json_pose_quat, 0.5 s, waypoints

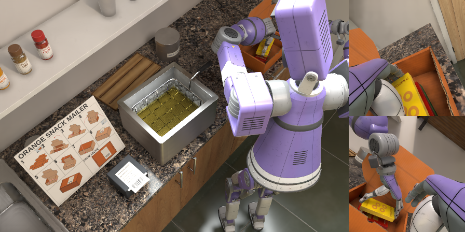R 473 -242 1111, 29 28 -91, 65 64 41, 73, tips 15 3 125, 21 91 125, 4 91 125, -13 91 122. L 555 -114 984, 0 0 -100, -85 53 0, 96, tips 16 22 118, 21 -113 120, 4 -112 123, -12 -113 118. Base. Camera -628 505 2234, 55 -7 -83, -13 -99 -1
{"right": {"position": [0.473, -0.242, 1.111], "rotation": [0.082, 0.378, 0.902, 0.192], "gripper": 0.073, "thumb": [0.015, 0.003, 0.125], "index": [0.021, 0.091, 0.125], "middle": [0.004, 0.091, 0.125], "ring": [-0.013, 0.091, 0.122]}, "left": {"position": [0.555, -0.114, 0.984], "rotation": [0.003, 0.484, -0.875, 0.000], "gripper": 0.096, "thumb": [0.016, 0.022, 0.118], "index": [0.021, -0.113, 0.120], "middle": [0.004, -0.112, 0.123], "ring": [-0.012, -0.113, 0.118]}, "base": [0.000, 0.000, 0.000]}

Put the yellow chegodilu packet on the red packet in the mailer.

{"right": {"position": [0.473, -0.241, 1.112], "rotation": [0.083, 0.378, 0.902, 0.192]}, "left": {"position": [0.555, -0.113, 0.956], "rotation": [0.001, 0.484, -0.875, 0.002], "thumb": [0.015, 0.022, 0.118], "index": [0.021, -0.114, 0.120], "middle": [0.004, -0.113, 0.123], "ring": [-0.012, -0.114, 0.118]}}
